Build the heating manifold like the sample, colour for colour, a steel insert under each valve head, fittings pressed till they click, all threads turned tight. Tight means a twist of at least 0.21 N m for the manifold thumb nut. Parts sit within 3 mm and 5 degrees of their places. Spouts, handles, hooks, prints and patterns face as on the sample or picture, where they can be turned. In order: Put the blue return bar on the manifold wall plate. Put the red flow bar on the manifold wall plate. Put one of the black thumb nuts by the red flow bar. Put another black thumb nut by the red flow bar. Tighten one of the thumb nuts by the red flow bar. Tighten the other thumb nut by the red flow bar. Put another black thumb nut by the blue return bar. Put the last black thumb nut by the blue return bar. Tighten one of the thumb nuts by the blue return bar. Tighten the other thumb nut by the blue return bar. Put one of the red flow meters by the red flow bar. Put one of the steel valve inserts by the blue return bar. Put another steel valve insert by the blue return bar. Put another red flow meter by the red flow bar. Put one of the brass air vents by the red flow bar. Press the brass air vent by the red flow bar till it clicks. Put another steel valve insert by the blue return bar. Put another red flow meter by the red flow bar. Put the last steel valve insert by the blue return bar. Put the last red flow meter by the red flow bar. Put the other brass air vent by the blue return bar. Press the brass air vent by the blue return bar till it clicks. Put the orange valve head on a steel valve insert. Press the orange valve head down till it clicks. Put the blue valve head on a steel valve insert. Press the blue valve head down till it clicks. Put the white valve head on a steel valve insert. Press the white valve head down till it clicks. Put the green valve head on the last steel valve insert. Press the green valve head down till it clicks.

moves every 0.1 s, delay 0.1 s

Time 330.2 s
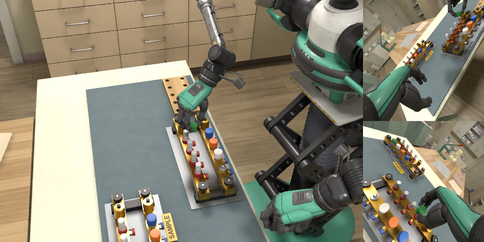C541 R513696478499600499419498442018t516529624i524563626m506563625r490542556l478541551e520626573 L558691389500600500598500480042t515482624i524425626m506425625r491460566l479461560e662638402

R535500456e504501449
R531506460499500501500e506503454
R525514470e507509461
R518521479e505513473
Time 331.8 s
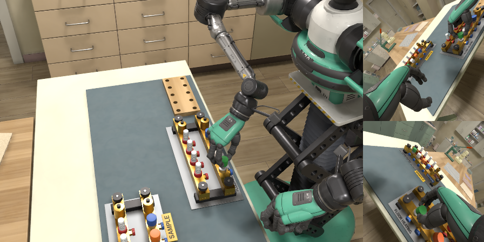C541 R530708457501600498418499442018t515529624i524562626m506563626r490543555l478542551e522633550 L558692389500600500598500480042t515482624i524425626m506425625r491460566l479461560e662639402

R500506500
R500506500
hold
hold
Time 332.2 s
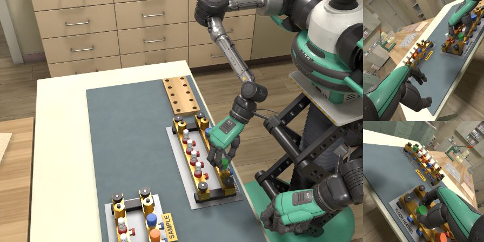C541 R530710457501600498418500442018t515529624i524562626m506563626r490543555l478542551e522635549 L558692389500600500598500480042t515482624i524425626m506425625r491460566l479461560e662639402

hold
R500501500
R500502500t501511497i499495498m500495498
Rt500504499i500498499m500498499
Rt500499500i500501500m500501500
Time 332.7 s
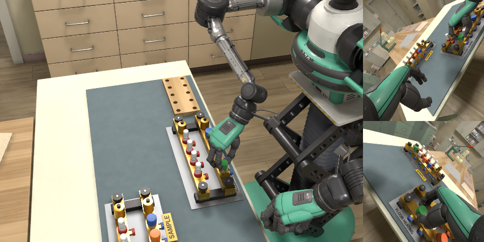C541 R530711457501600498418500442019t515529624i524563625m506563626r490543555l478542551e522635549 L558692389500600500598500480042t515482624i524425626m506425625r491460566l479461560e662639402

R501499501t500499500i500501500m500501500
R501498501t500498500i500502500m500502500
R500493500t500498500i500502500m500502500
R500489499501500500500t500497500i500503500m500503500
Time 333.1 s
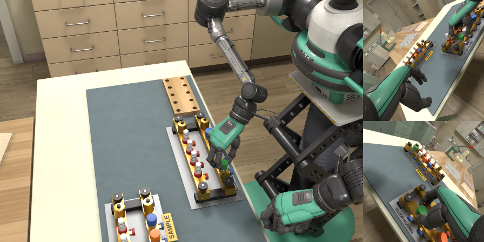C541 R530710457501600498418500442023t515527624i524565625m506565626r490543555l478542551e522635549 L558692389500600500598500480042t515482624i524425626m506425625r491460566l479461560e662639402

R499486499t500499500e501489499
R500487500502500500500i500503500m500502500r500498503l500498503
R500492500r500498506l500499503
R500497500i500501500r500499505l501498506
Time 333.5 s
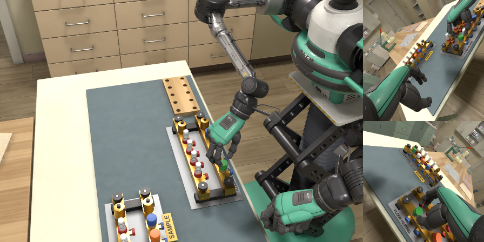C541 R530705457500600500419500442028t515526624i524568625m506568626r490541558l478541553e523631549 L558692389500600500598500480042t515482624i524425626m506425625r491460566l479461560e662639402

Rr500500507l501499502
Rt500503500i500497500m501496500r500500506l501498506
Rt500505500i500495500m501494500
Ri500494500
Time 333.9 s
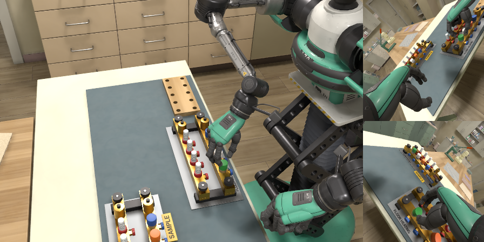C541 R530705457501600500419501442023t515528624i524566626m506565626r490540566l479539559e523631549 L558692389500600500598500480042t515482624i524425626m506425625r491460566l479461560e662639402

Rt500504500i500494500m500494499
R500500500t500504500i500494500m500494500
Rt500504500i500494500m500494500
Rt500504500i500495500
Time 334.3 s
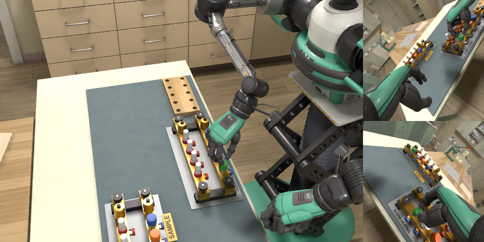C541 R530705457501600500418501442010t515533624i524559626m507558626r490541566l479539560e523631549 L558692389500600500598500480042t515482624i524425626m506425625r491460566l479461560e662639402

Rt500504500
Rt500503499i499498499m500498499l500500499
Rt501507498i499496498m499496498r500500498l500501498
Rt500501500i500501500m499500500r500499500l500501500
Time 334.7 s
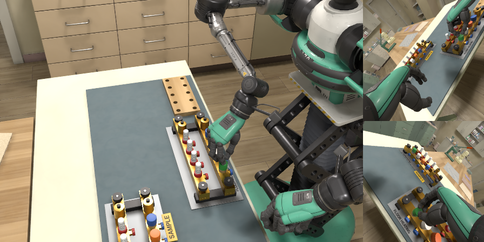C541 R530705457501600500418501442002t515538624i523554625m506555625r490541566l479539559e523631549 L558692389500600500598500480042t515482624i524425626m506425625r491460566l479461560e662639402

R500500500t500500501i500501501m500501501l500500501
R500501500r500500501
hold
R500501501
hold
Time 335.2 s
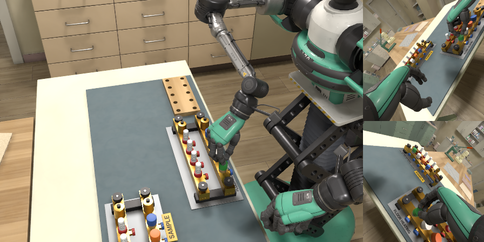C541 R530705457501600500418501442003t515538625i523556626m506555626r490540566l478539560e523631549 L558692389500600500598500480042t515482624i524425626m506425625r491460566l479461560e662639402

R500501500
R500503500
R500506500
R500509500
R501512501m500501500
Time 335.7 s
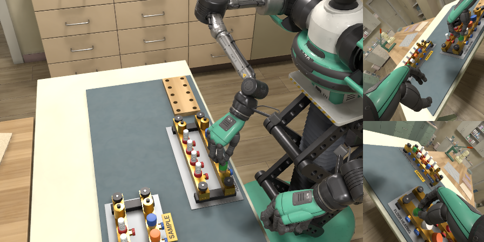C541 R530706457500600500418500442002t515538625i523555626m506555625r490540566l478539560e523632549 L558692389500600500598500480042t515482624i524425626m506425625r491460566l479461560e662639402

R501515501i501502500
R501517501m500502500
hold
R500516501
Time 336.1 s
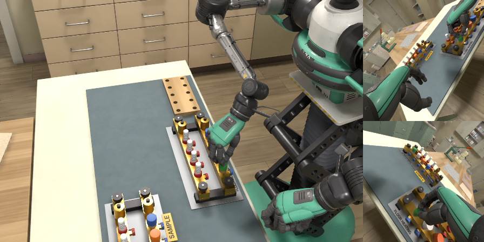C541 R530707457500600499418499442003t514538624i524555625m506555625r490540566l478539560e523633549 L558691390500600500598500480042t515482624i524425626m506425625r491460566l479461560e662639402

R500510501
R500503501i501502501
R500498501t502500500m500501501
R500495501
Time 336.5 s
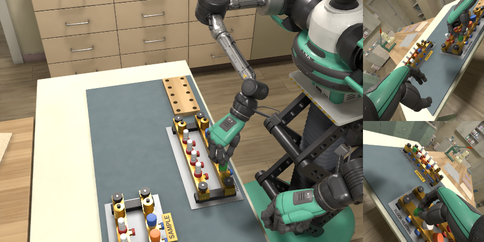C541 R530707457501600500418501442003t515538624i524555625m506556625r490540566l478539560e523633549 L558692389500600500598500480042t515482624i524425626m506425625r491460566l479461560e662639402

R500494500t501500500
Rt499500500i499500500m500499500
Ri499499500
hold
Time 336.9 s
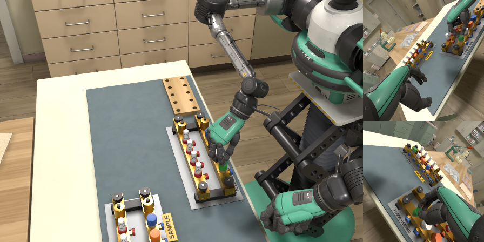C541 R530705457501600500418501442004t515538624i524557626m506556626r490540566l478539560e523632549 L558691389500600500598500480042t515482624i524425626m506425625r491460566l479461560e662639402

hold
R498496505t500494500i500505500m500506500
R495493511t500497500i500502500m500503500e497492512
R488491525t500493500i500507500m500507500e494490526
R483492539t500489500i500511500m500510500e492490541
